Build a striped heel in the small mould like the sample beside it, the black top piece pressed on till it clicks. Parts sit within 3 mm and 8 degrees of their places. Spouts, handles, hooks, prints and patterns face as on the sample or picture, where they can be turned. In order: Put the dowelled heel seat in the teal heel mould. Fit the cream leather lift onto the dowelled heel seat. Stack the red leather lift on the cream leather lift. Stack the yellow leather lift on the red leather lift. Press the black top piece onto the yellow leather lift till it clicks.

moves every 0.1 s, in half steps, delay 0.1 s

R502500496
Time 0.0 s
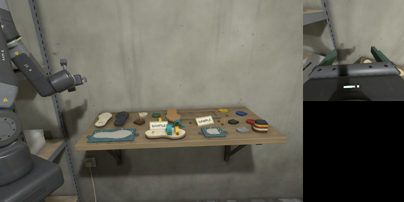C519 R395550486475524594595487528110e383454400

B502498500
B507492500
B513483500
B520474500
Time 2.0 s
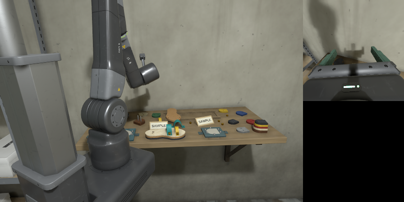C519 R482550500476524594595487528110e468454414

hold
hold
hold
hold
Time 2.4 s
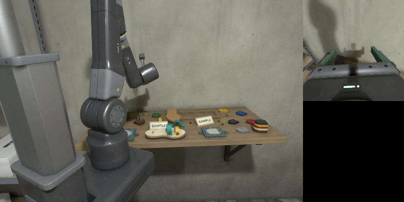C519 R482550500476524594595487528110e468454414

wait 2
R503502497498500501500
R506506500495502504500
R509512508491506505500
R513518512487510509500
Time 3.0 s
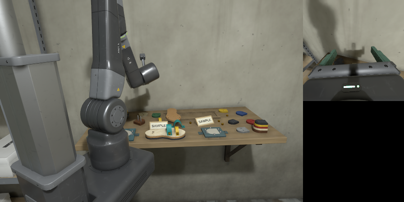C519 R482550500476526594596489527110e468454414

R517524517484512512500
R521530519478516514500
R525534523475520517500
R528536523472524519500
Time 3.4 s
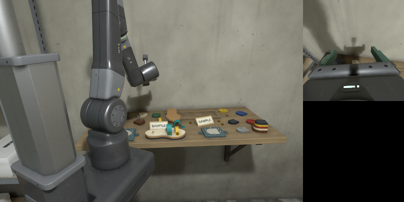C519 R485556504482536592598500519110e468454416

R531540523469530522500
R531540523468536525500
R530538522468540525500
R529538518467546526500
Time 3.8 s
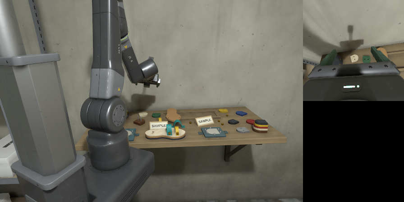C519 R492564510494554584598519495110e468455420

R526536515467550526500
R522532510468554525500
R518528506470560523500
R510522499471564522500
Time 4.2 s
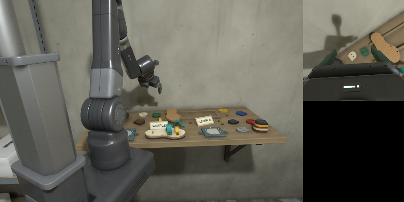C519 R497572514510573567584531454110e466456425

R502518493472564519500
R498512489475566517500
R488506484476568512500
R482502479477566510500
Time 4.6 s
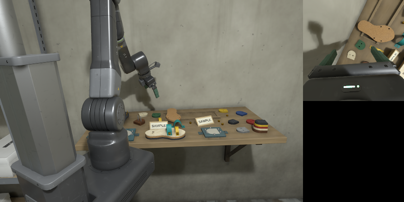C519 R497577514525587542546527416110e462458429

R475496474478564506500
R469490471481562503500
R465486469483560499500
R464484470483556496500
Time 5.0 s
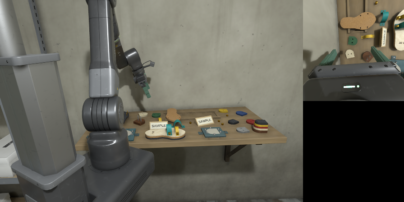C519 R492576510534593513499514401110e458459434

R463480469485550495500
R464476470486546493500
R465476472488540492500
R468480475488534492500
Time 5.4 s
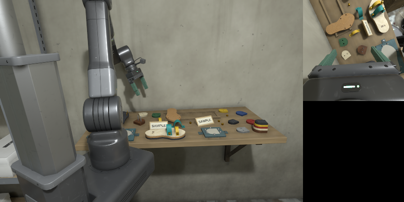C519 R484571504538592488461504408110e453460437

R472480477489528491500
R476482481491522492500
R483486486495516494500
R488490489496512495500
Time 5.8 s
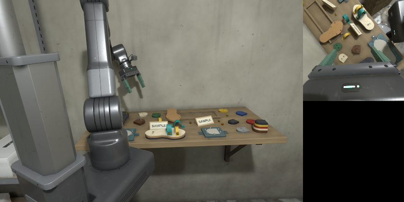C519 R477567499539588472442500419110e450461439

hold
R499500496
hold
hold
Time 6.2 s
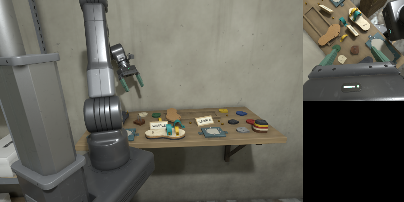C519 R475566498539586469438500422110e450462439

hold
hold
hold
R500500494
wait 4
R502508496e497516515
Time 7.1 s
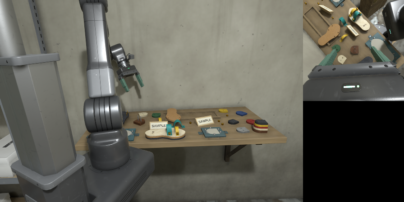C519 R475566498539586469438500422110e450462439

R502522496e497530515
R500536497e497544515
R500546497e497550518
R500552497e497552521
